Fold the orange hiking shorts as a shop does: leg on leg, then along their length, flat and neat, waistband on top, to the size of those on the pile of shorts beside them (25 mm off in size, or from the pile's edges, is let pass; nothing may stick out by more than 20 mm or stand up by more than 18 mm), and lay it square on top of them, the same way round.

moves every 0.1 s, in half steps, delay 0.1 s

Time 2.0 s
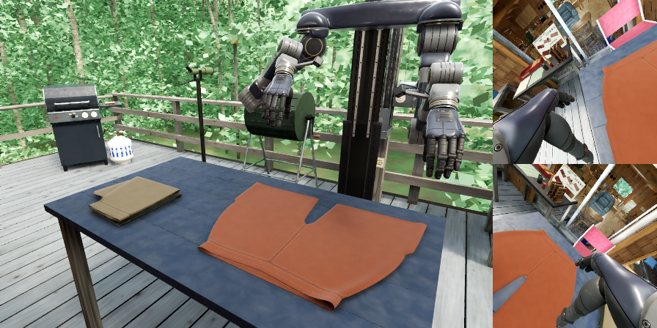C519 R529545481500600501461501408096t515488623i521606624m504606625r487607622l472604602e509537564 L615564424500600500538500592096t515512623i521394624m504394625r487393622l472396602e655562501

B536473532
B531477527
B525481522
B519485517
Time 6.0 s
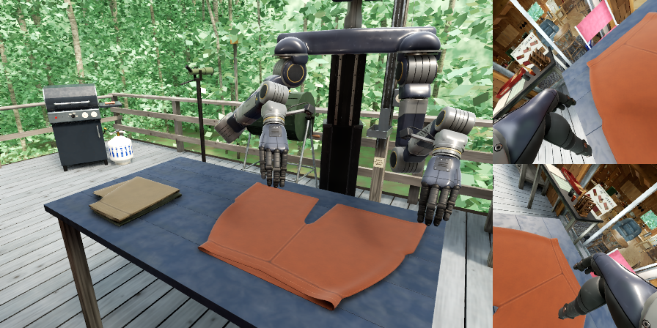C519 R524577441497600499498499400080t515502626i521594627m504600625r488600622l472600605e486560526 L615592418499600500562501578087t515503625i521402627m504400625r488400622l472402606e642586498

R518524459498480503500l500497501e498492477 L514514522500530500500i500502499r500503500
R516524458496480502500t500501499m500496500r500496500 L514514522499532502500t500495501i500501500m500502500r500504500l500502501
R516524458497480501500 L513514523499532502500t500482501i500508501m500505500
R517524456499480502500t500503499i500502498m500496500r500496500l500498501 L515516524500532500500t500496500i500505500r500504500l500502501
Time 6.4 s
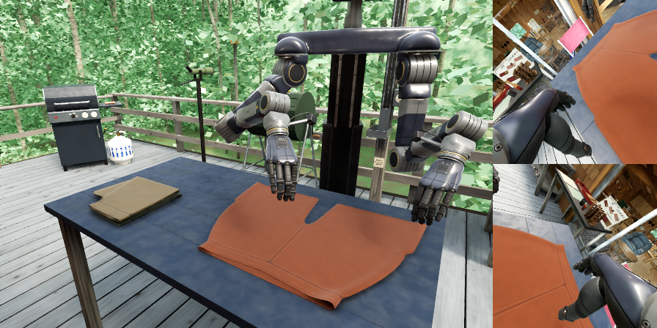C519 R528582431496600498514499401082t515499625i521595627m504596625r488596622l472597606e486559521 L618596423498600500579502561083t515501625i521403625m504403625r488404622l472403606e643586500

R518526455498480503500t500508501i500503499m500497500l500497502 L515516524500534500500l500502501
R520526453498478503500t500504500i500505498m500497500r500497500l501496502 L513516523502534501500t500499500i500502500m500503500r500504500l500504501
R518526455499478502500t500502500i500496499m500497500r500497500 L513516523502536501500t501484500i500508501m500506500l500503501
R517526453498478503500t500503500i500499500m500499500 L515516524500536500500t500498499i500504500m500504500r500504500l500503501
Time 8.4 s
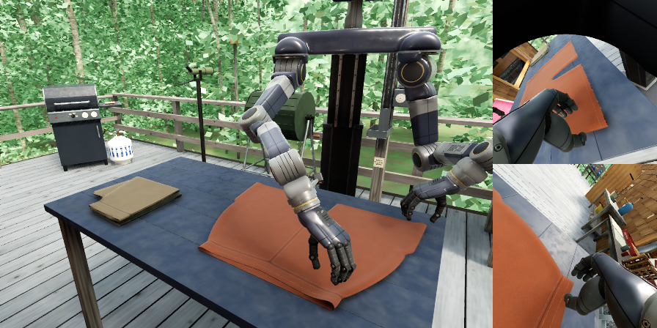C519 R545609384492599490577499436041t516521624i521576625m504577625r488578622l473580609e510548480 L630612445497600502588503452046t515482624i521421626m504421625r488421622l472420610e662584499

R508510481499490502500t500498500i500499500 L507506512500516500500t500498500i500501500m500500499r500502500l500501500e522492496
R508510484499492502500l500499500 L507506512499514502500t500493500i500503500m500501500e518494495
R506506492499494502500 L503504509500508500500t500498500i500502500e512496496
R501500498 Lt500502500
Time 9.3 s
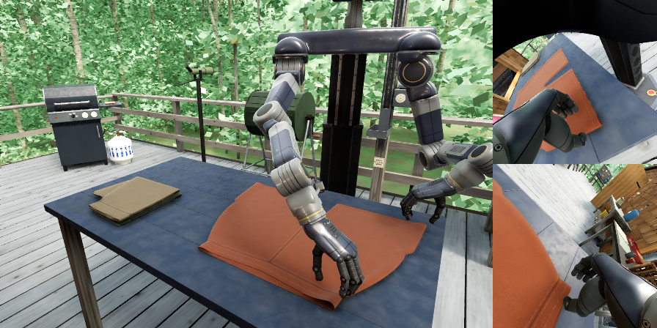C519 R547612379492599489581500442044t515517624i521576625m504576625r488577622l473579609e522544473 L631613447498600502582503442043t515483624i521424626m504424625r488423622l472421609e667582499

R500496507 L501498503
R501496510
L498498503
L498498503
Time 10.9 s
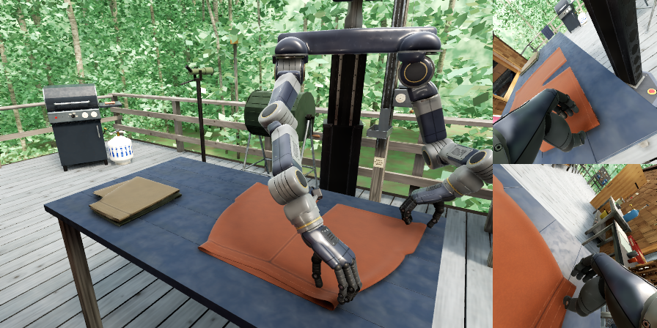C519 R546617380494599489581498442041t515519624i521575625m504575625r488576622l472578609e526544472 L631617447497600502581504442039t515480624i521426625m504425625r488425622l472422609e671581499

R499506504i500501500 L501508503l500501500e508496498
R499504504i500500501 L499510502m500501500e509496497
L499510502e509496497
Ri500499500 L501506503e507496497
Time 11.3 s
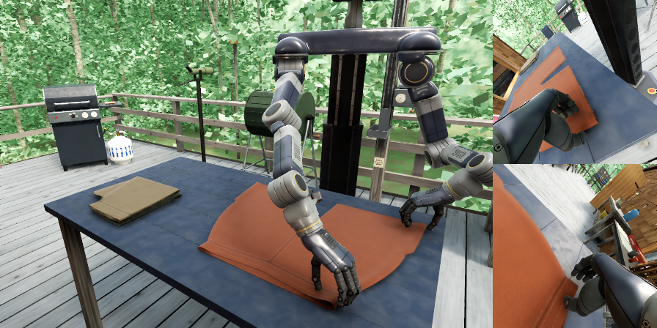C519 R546618380494599489581498442041t515519624i521576626m504575625r488576622l472578609e528543471 L631620447497600502581504442039t515480624i522426625m504426625r488425622l473423609e672581499

R500498507
R500498507 L499500502
hold
hold
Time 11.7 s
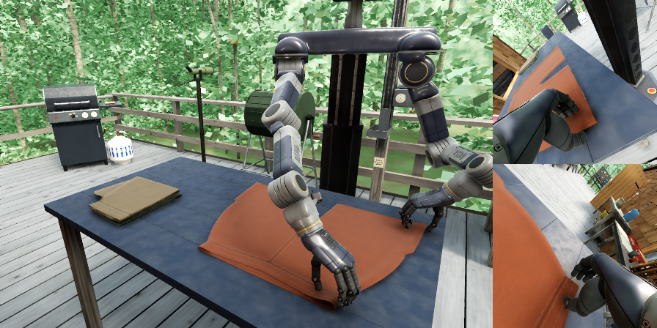C519 R546619380494599489581498442041t515519624i521574625m504575625r488576622l472578609e528543471 L631620447497600502581504442039t515480624i522426625m504426625r488425622l473423609e673580499

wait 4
Lt500499500i499501500r500501500
Li499500500
R501500506 L501502503
hold
R501500506
R498500506 L498500503
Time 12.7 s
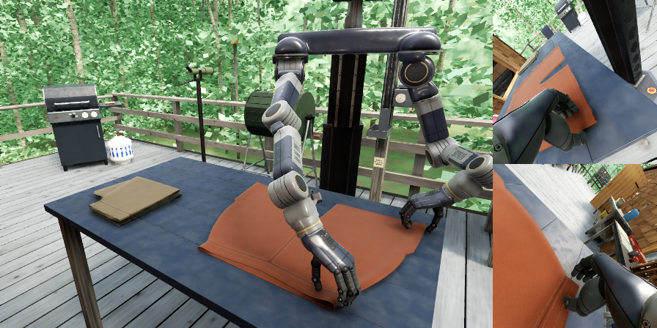C519 R547619380494599489581498442041t515519624i521574625m504575625r488576622l472578609e528543471 L631621447497600502581504442038t515480624i521426625m504426625r488426622l473423609e673580499

R498500506498500499500 L498502503
hold
hold
hold
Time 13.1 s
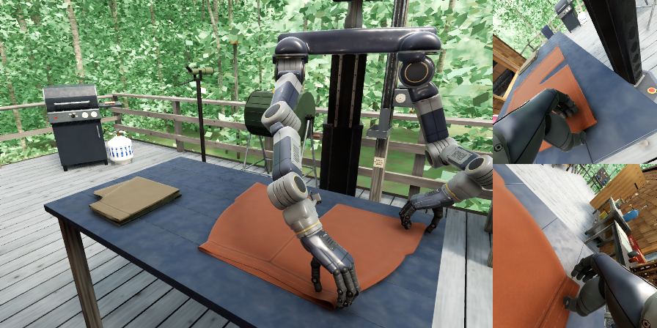C519 R546619380494599488582498442041t515519624i521574625m504575625r488576622l472578609e528544471 L631621447497600502581504442038t515480624i521426625m504426625r488426622l473423609e673581499

L501496503
R501498503e498508499 Le503508495
Re483522503 Le506518492
Re473532508 Le507526490
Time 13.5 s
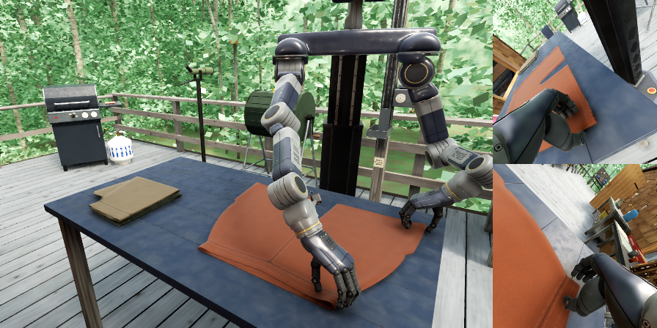C519 R547620380494599488581498442041t515519624i521575625m504575625r488576622l472578609e528544471 L631621447497600502581504442038t515480624i521426625m504426625r488426622l473423609e673581499

Re473532508 Le508528488
Re478528504 L499498502e508526488
R499498504e486522503 L499500502e507522490
Re493514500 Le506516492
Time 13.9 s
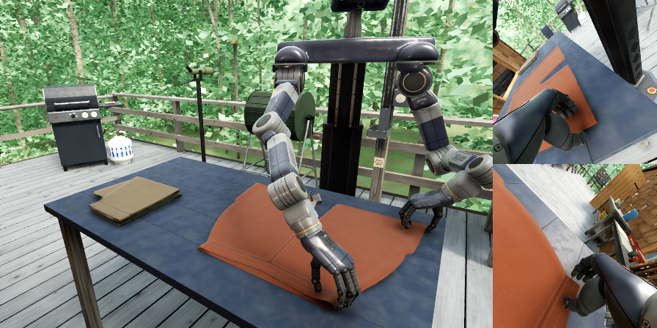C519 R546620380494599488581498442041t515519624i521575625m504575625r488576622l472578609e521552473 L631621447497600502581504442038t515480624i521426625m504426625r488426622l473423609e674587498

hold
hold
hold
hold
hold
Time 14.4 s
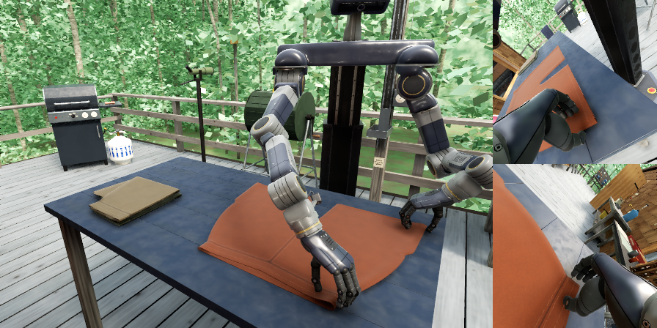C519 R546620380494599488581498442041t515519624i521575625m504575625r488576622l472578609e520554474 L631621447497600502581504442038t515480624i521426625m504426625r488426622l473423609e675589497

R501500503
R501504503 L499500502e511496495
R498506503501500498500 L499502502e516492494
R498506503 Le515492496
R501504503 L501502503e514492497
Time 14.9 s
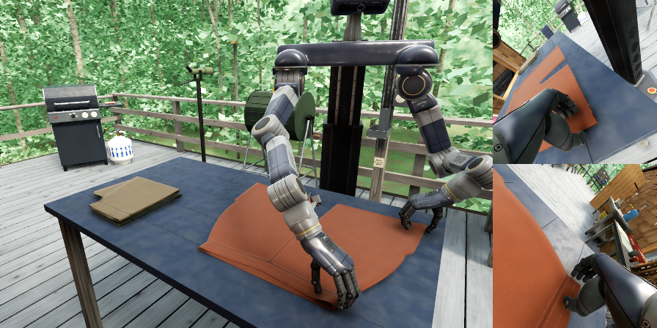C519 R546621380495599489581498442041t515519624i521575625m504575625r488576622l472578609e521554473 L631621447497600502581504442038t515480624i521426625m504426625r488426622l473423609e676588497

R499504502 Le512492496
hold
hold
Rt499501500
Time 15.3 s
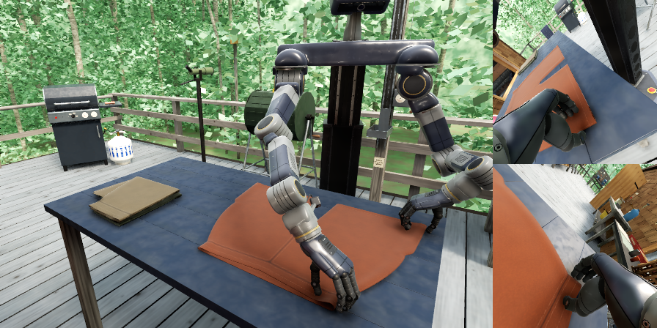C519 R546622379495599489581498442041t516518624i521575625m504575625r488576622l472578609e522553472 L631622447497600502581504442038t515480624i521426625m504426625r488426622l473423609e679587496

hold
L499500502
hold
R499500504t498501500 L499502502
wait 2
R501502503 L499502502i501500500
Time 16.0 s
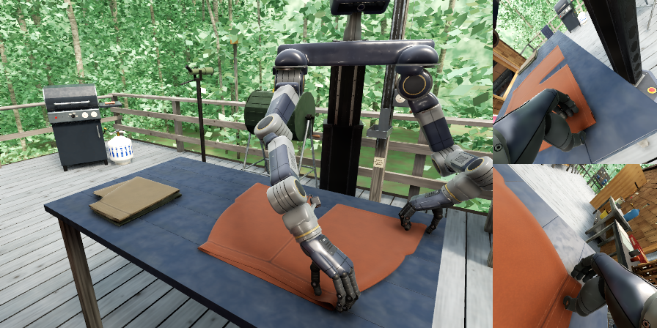C519 R546622380495599489581498442041t515519624i521575625m504575625r488576622l472578609e522553473 L631622447497600502581504442038t515480624i521426625m504426625r488426622l473423609e678587496

hold
Rt499501501
Lt500501500
hold
R498502503 L500504500
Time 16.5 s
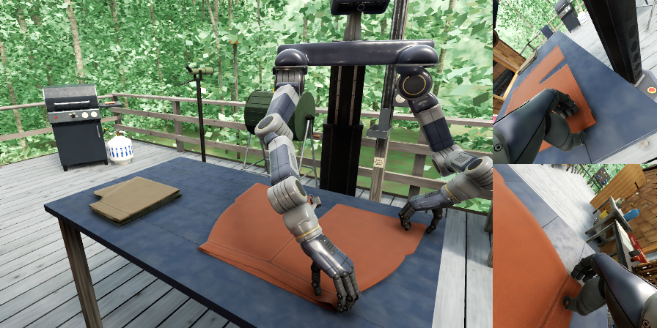C519 R547622380495599489581498442041t515518625i521575625m504575625r488576622l472578609e523553472 L631622447497600502581504442038t515480624i521427625m504426625r488426622l473423609e678587496

hold
Rt499502499 Lt500501501
hold
Rt499501499 Li499500500
hold
Rt499503500i500498500m500498500r500497500l500497500 L499504502t499499500i500502500m500502500r500502500l500502500
R498500503t500508499i500496500m500499500r500494500l500494500 L498502503t500495499m500501500r500506500l500506500
R497502505t501518496i500491498m500496499 Lt500489498i500505499m500503499
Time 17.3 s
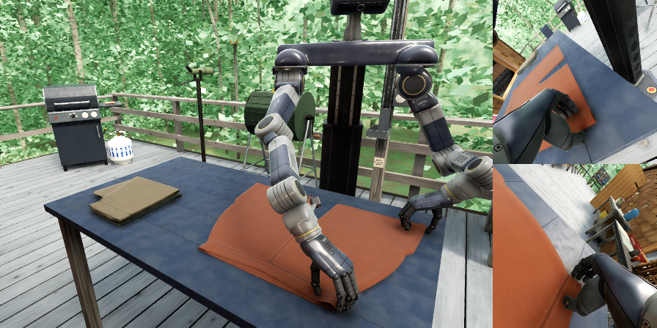C519 R546622380495599489581498442039t515519624i521574625m504574625r488574622l472576609e523553472 L631622447497600502581503442037t515479625i521427625m504427625r488427622l473425609e678587496

R497502505t502530491i500485496m500493498r500495500l500496500 L497502505t501479495i500510498m500505499l500505500
R498500506t503533488i500483495m500490498r500497500l500497500 L497502505t502472490i499516496m500508498r499502500
R498498506i500486496m500491498r500496500l500496500 L497500505t503471488i499518495m500509498r499503500l500503500
R496500507t501511496i500491498m500493499r500495500l500495500 L497500505t502482492m500508498r500504500l500504500
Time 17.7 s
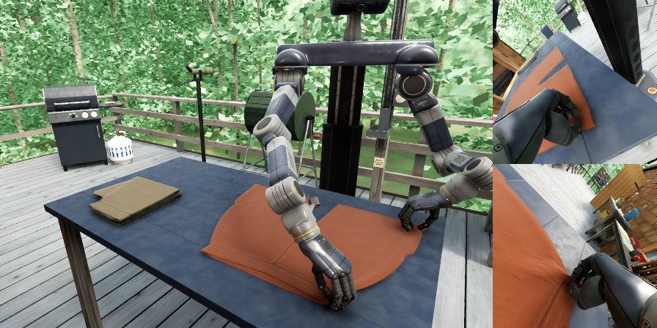C519 R546622380495599489581498442002t517546617i521560622m504566623r488568622l472571609e522554473 L630623448497600502581504442003t517455618i521439623m504434623r487432622l472430610e678588497

R496502507t501505499i499492499r500495500l500495500 L497502505t501495499i500506499m500505499r500505500l500505500
R496502507t500503500i499493499m500498500r500495500l500495500 L497502505t498522509i501494503m500498503r500501500l500501500
Rt500501501m500498501r500496500l500495500 L497500505
R494502506r500496500 L495502504t499516506i501495502m500498502r500501500l500501500
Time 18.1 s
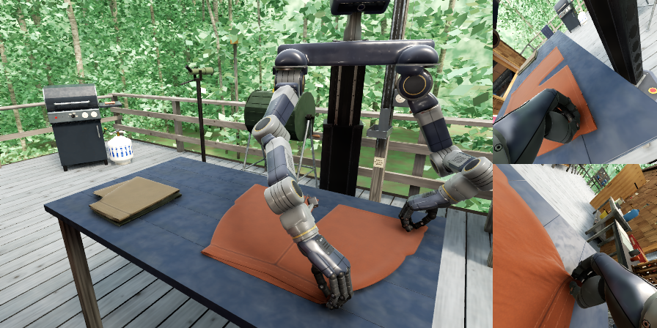C519 R545622381495599489581497442000t517547618i521561624m504562623r488562622l472564609e521554474 L630623448497600502581504442003t516458621i521441623m504438624r487436622l472434610e678588497

R494504506m500497500l500497500 L495504504t500502501i500497501m500498501r500505500l500505500
R494504506t500504499i500492498m500497499r500498500 L495504504t500495499i500501500m500499500
R496504507t501511495i500488496m500495498 L495504504t501485495i500506498m500502499
R496504507t502514494i500486496m500494498r499499500 L494504506t503476490i499511496m500505498
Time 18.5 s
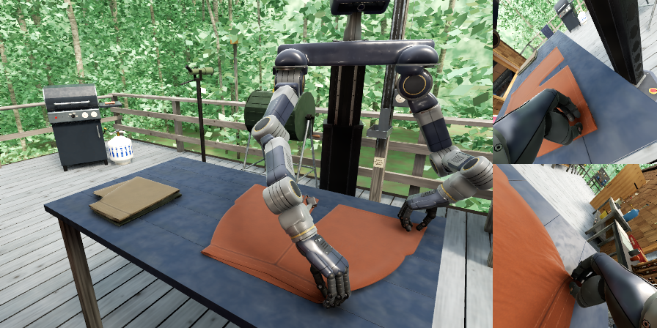C519 R544622381495599489581497442000t517546619i521561624m504561624r488559622l472561609e520554474 L629622449497600502581504442008t515462622i521440624m504438624r487440622l472438610e677588497

R494504506t502519490i499483494m500492497l500499500 Lt504473486i499514494m500507497
R493506507t502520489i499482493r500498500 L497500505t503480489i499512495m500506498r500501500l500501500
R493506507t502520489i499481493m500492497l500498500 L497500505i500513495
R499498502500500500500t502520489r500498500 L500500500t500514506i501498502m500499503r500502500l500502500
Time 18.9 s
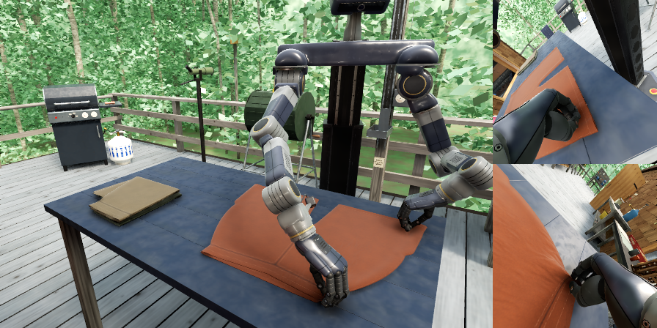C519 R544622381495599488581497442000t517547619i521561625m504559624r487558622l472560609e519555474 L628623449497600502581504442000t515448618i520442623m504444622r487441622l472439610e677588498

Rt502520489i498480492m501493497l501498500 Lm500499503r500502500
R501500503t502521489i498479492m501493498r500498500l501498500 Lt500513506i500500502m500500503
Li500501501m500500501
Rl500499500 Lt501494498i499502499m500501500r500503500l500503500
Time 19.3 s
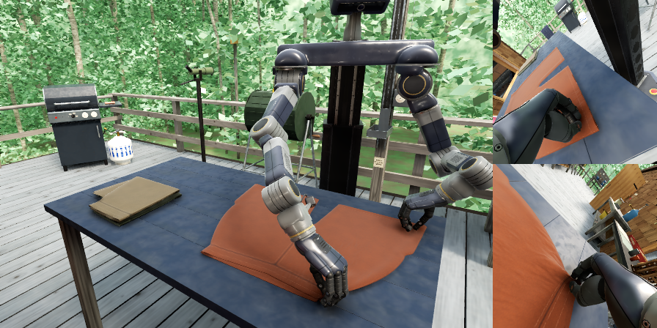C519 R544622381496599489581497442000t517547620i522561625m504557624r487555622l473557609e519555475 L628622449497600502581504442000t515459623i521443625m504444625r487443622l472441610e677588498

Rr500498500l500498500 Lt503480492i499509496m500505498r500504500l500504500
Rt500517492i497481493 L502502501t504472486i499513494m500507497
Rt500514493i497482494m500496498 L501494503t504473485i499514494m501507497
Rt500513495i498483495m500497499 L501486503t505475485i499515493m501506497e514492493
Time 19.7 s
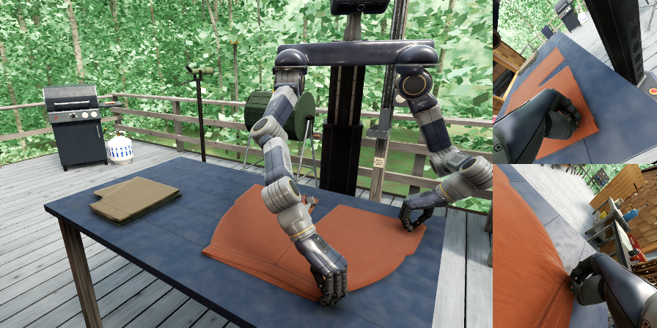C519 R544622381496599489581497442000t518547620i522561626m504556624r487553622l473555609e519555475 L628622449497600502581504442000t515451621i521444624m504447624r487447622l472445610e677588498

Rt500511496i499484495r500499500 L501482503t505476486i499517493m501506497r500501500l501501500e522486488
Rt500509497i499486496l500499500 L501486503t500506505i501502501m500502502r500505500l501506500e516488491
Rt499506498i498487496r500499500 Le506494494
Rt499504499i498488497m500498500r500499500 Lt500503503i502505500m499503501r500505500
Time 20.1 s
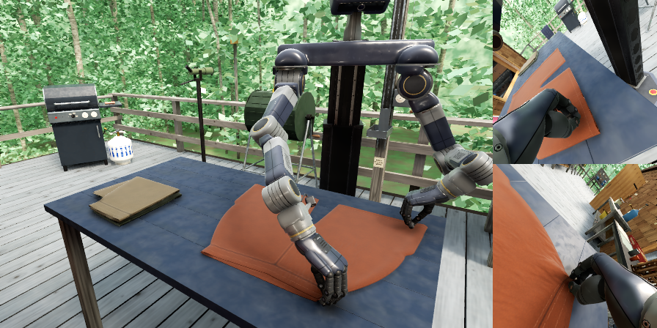C519 R544622381496599489581497442000t518547621i522561626m504556624r487553622l473555609e519555475 L629619449497600502581504442000t515452623i520442626m504447625r487450622l472448610e680586496

R499498502t499502499i499489497m500499500l500499500 Lt500504500i500507499r500499500l500498499
Rt499503499 Li500504499m500501499r500497500
Rm501498499r500499500l500499500 Lt502484492i499513495m501505497
R499500504 Lt505464479i498522489m501510494
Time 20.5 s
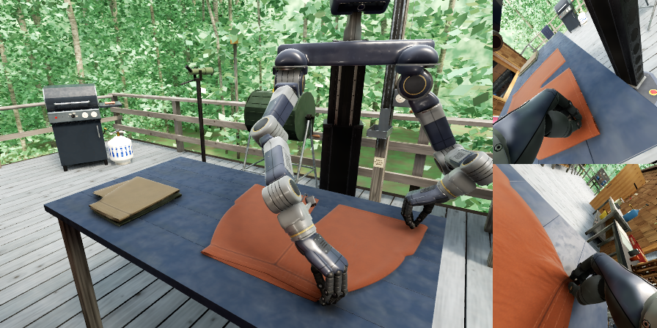C519 R544622381496599489582497442000t517545622i522560627m504555625r487552622l472554609e519555474 L629619449497600502581504442000t515456624i521446626m504450625r487450622l473448609e680586496

Li498521490
Rt499503500m500499500 Lt505470482i498519491m501509495
Rt498500500i499492497 Lt504479488i498515493m501506497
Rt498498501i499493498m499500500 Lt503489493i500508496m501500499r500495501l499495502
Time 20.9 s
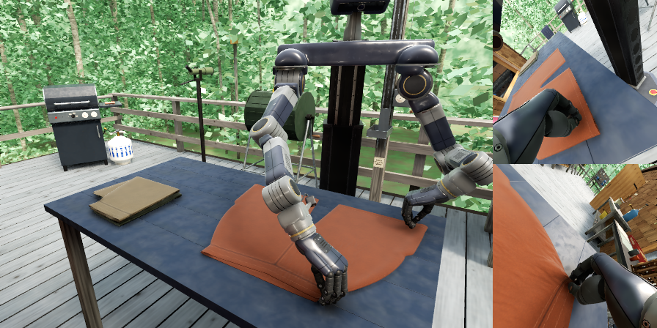C519 R544622381495599489581497442000t517545622i522560627m504555625r487551622l472553609e519555475 L629619449497600502581504442000t514450622i520445626m503451624r487449622l472447609e680586496

Rt498497501r500499500l500499500 L499502502t501516502i502488502m499481503r499480502l498481504
Ri499495498 L499504502t500543503i502469502m499468503r499469501l499468501
Rt499498501m501500500 Lt499548502i501466501m500466502r500469499l500472498
Rt499498501i500496499 L499502502t499535500i500476499m501480499r501480498
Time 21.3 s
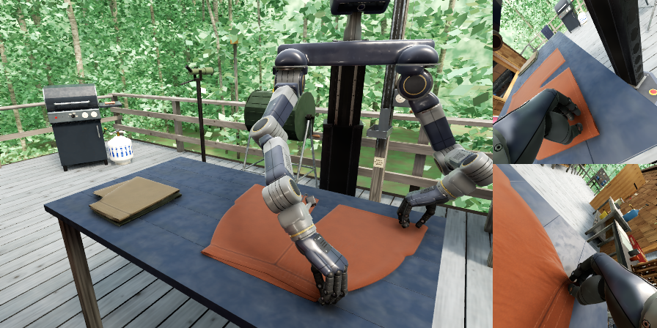C519 R544622381495599489581497442000t516542623i521558626m503556625r487550622l472552609e519555475 L629620449497600502581504442032t514474625i523425628m502428628r486425624l470423612e680586496

Rt500498501 Li499489498m501487498r501489498l502490497
Lt500504500i499497499
L499502502i499499499l501496499
Lt501499500
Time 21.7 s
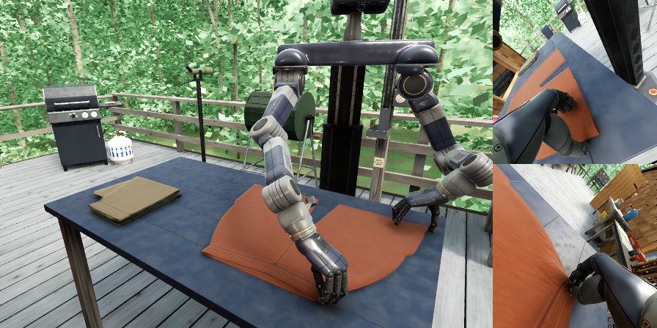C519 R544622381495599489581497442000t515541624i522557626m504556625r487550622l472552609e519555475 L629620449497600502581504442074t514498624i522409626m503410626r487409621l472409608e680586497

Lt501499500m501500500
L499500504
L499502504i500501500
L499502502
hold
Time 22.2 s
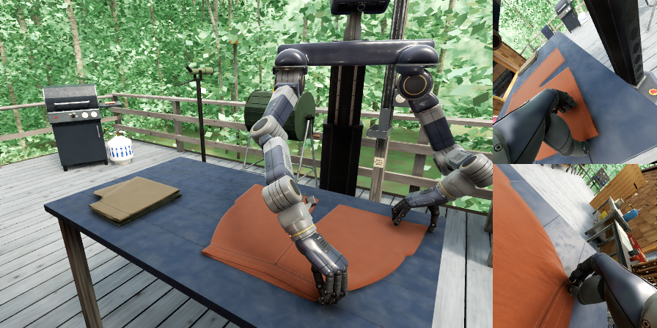C519 R544622381495599489581497442000t515541624i522557626m504556625r487550622l472552609e519555475 L629621450497600502581504442073t515497624i521409626m504410626r487409621l472408608e680587497

hold
L499502502
hold
L501502503
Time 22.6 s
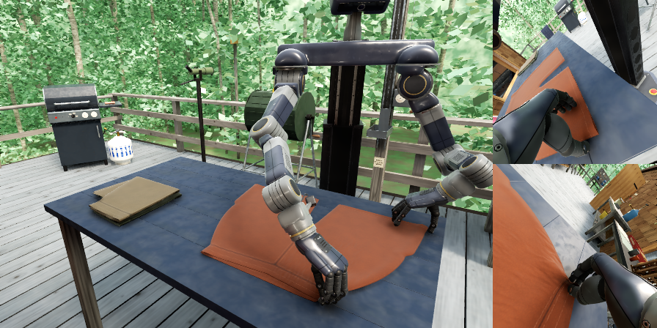C519 R544622381495599489581497442000t515541624i522557626m504556625r487550622l472552609e519555475 L629621449497600502581504442072t515497624i521410626m504410626r487409621l472408608e680587497

hold
L499500502
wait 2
Ri499497499
Rt501509497i499492497m500497499 L499500502
R498502503t502521490i498486494m500493497 L499502502498500499500
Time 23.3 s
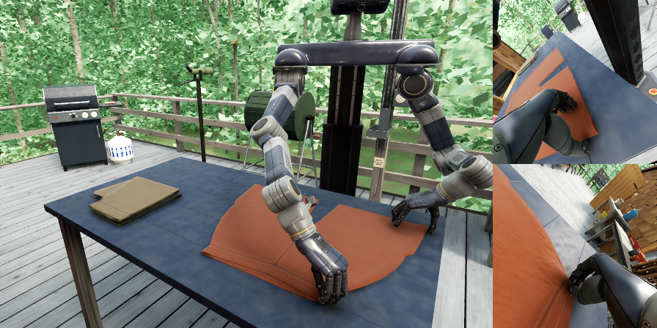C519 R544622381495599489581497442000t515541624i521557626m504556625r487550622l472552609e519555475 L629622449497600502581504442072t515497624i521410626m504410626r487409621l472408608e680587497

R498504503t504532482i498479490m500490495 L498504503
R501504503t505533481i498479490 L499504504499500497500
L501502503499500497500
R501504503t504530483 Lt500499500i500500499
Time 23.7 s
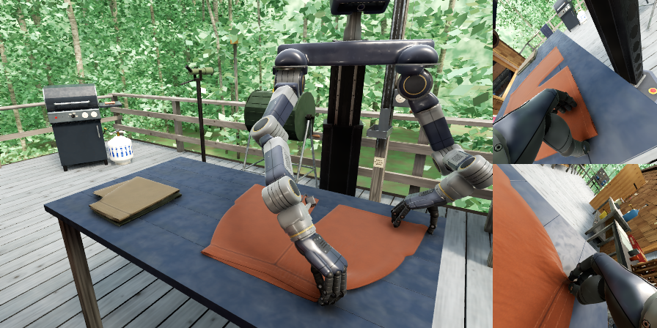C519 R544622381495599488581497442000t516545622i525555625m503554624r487550622l472552609e519555474 L628622450498600501581503442072t515497624i521410626m504410625r487409621l472408608e679587497

Ri494480491l500499500 Lm500499500
L499504502
hold
R499504502i500478490
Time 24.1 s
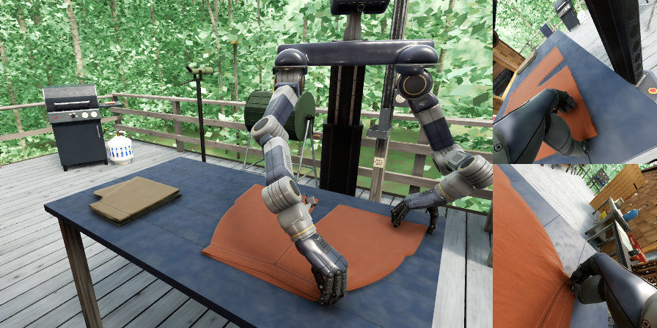C519 R544622381496599488582497442000t513547622i519557626m503554624r487550622l472551609e520555474 L628622450498600501581503442072t515497624i521410625m504410625r487409621l472408608e679587497

hold
Lt500499501
Li499500501
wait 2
Lm500498501
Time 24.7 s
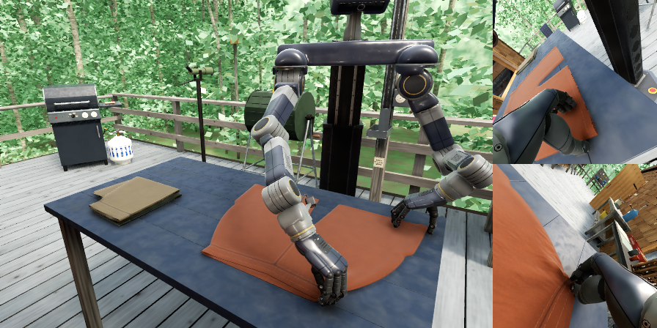C519 R544622381496599488581497442000t514547622i520557626m503554624r487550622l472551609e520555474 L628622449498600501581502442071t515497625i521410626m504410625r487409621l472408608e679587497

Li500499500m500501501r500502500l500501501
Lt500497500i501500500m500501500r500505500l500504501
L498504503t501485500i500506500m500504500
L497504505t501474498i500512500m500507499
L497504505t502464494i499518499m500511499r500502500l500502500
L495504504t503464491i500521497m500514498r500507500l500506500
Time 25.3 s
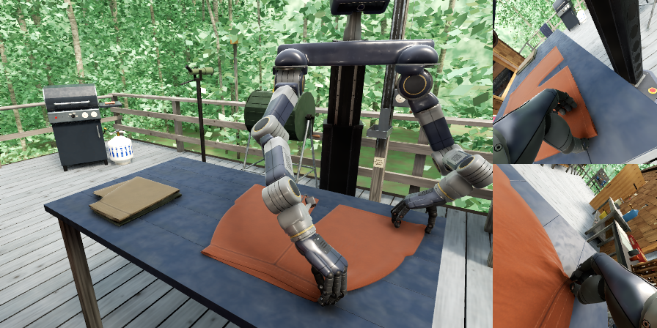C519 R544622381496599488581497442000t514547622i520557626m503554624r487550622l472551609e520555474 L628622450498600501581502442059t515488625i521414626m504413625r487414621l472412609e679587497

L498504503t502480494i500519497m500514499r500512500l500511500
L498504503t500496498i500510498m500507499r500509500l500508500
L498502503t498512504i500500501m500502501r500506500l500505500
L498500503t498528507i500489502m500492502r500496500l500496500
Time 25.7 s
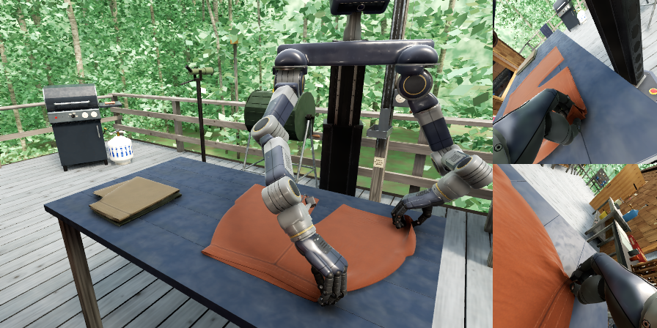C519 R544622381496599488581497442000t514547622i520557626m503554624r487550622l472551609e520555474 L627623450498600501581502442010t517456618i520433624m504429623r487424621l472422609e679587498

L497500505t498520506i501494502m500498502r500502500l500502500
L496502507t499517502i501489501m500493501r500497500l500497500
Lt500504500i501495501m500499501r500502500l500502500
L495504504t500505500i501493500m500497501r500499500l500499500
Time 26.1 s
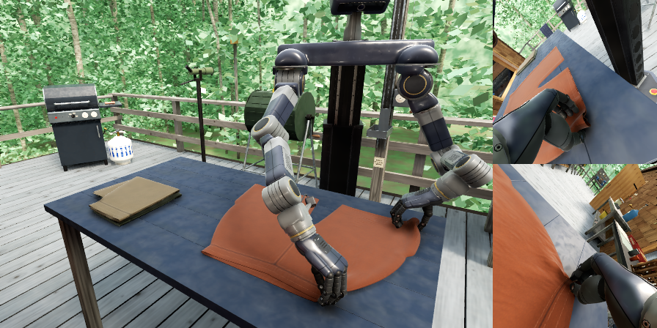C519 R544622381496599488581497442000t514547622i520557626m503554624r487550622l472551609e520555474 L626622451498600501581502442037t515479624i521427625m504425625r487424621l472422609e678587498

L495504504m500498501
Lt500501500
L498504503
Li500498501
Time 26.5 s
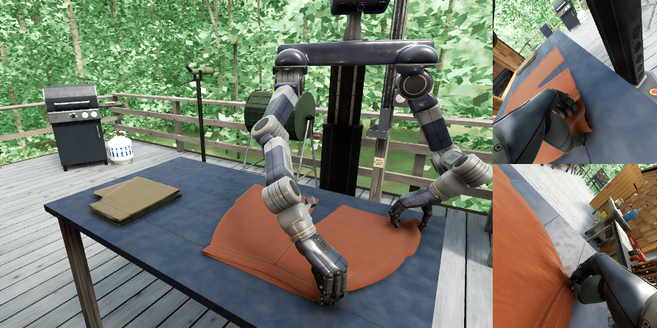C519 R544622381496599488581497442000t514547622i520557626m503554624r487550622l472551609e520555474 L626622451498600501581502442045t515483624i522422625m504424625r487424621l472421609e678588498

hold
Lt500498501m500500501r500501500l501501500
L498504503t500497500i500501500r500505500l501505500
L495504504t501485498i499508499m500504499
L495504504t502471492i499515497m500508498r500504500l500505500
L495502504t503463487i499521495m500511497r500503500l500503500
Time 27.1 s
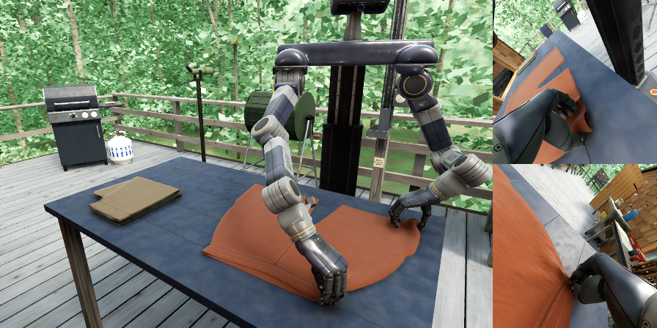C519 R544622381496599488581497442000t514547622i520557626m503554624r487550622l472551609e520555474 L625622452498600501581502442039t515479624i521424625m504426625r487427621l473425609e678588498

L497502505i500518496m500511498r500505500l500505500
L497502505t501489496i500510498m500508499r500507500l500506500
L497502505t500497500i500508499r500507500l500507500
L495502504t500501502i500505499m500503500r500506500l500506500
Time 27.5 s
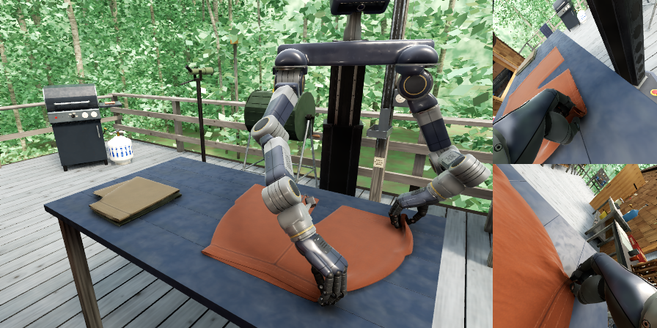C519 R544622381496599488581497442000t514547622i520557626m503554624r487550622l472551609e520555474 L625623452498600501582502442001t517453617i521438623m504436623r487433621l473431610e677588499

L495502504t500502502i500504499r500504500l500505500
L495502504t499503503i500503500m500502501r500503500
L496502507t500499500i500504499m500502500r500502500l500502500
L494502506t500496499i500504499m500502500r500502500l500502500
